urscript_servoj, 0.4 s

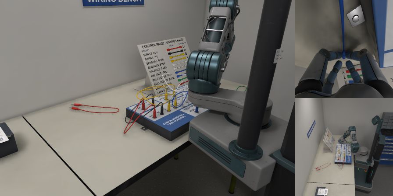R joints -33 92 35 112 -20 9 -79, 532 -249 844, 48 -16 -86, 80 48 36, 22, tips 0 -20 157, 20 0 157, 0 21 158, -21 0 157. Torso joints 579. Base. Camera -371 663 1317, 79 -46 -41, -50 -86 0
servoj([-0.5815, 1.6122, 0.6059, 1.9537, -0.3404, 0.1555, -1.3709])
rq_move(220)
set_thumb([0.000, -0.020, 0.157])
set_index([0.020, 0.000, 0.157])
set_middle([0.000, 0.021, 0.158])
set_ring([-0.021, 0.000, 0.157])
set_torso([0.579])
set_base([0.000, 0.000, 0.0000])

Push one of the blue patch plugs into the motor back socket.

servoj([-0.5810, 1.6102, 0.6112, 1.9526, -0.3397, 0.1540, -1.3708])
rq_move(241)
set_thumb([0.000, -0.012, 0.155])
set_index([0.009, 0.000, 0.154])
set_middle([0.000, 0.009, 0.154])
set_ring([-0.009, 0.000, 0.153])
